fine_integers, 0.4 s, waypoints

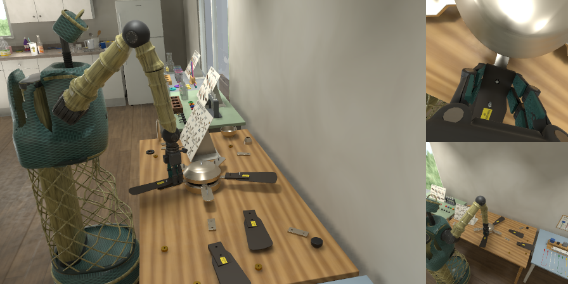R 544 -356 851, 1 0 -100, 31 -95 0, 53. Base. Camera 534 -1983 1708, 12 92 -39, 99 -14 -4
54381,-35586,85078,31020,4954,154,5343,0,0,0

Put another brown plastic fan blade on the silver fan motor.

54328,-35560,84097,31011,4954,113,4344,24,0,1
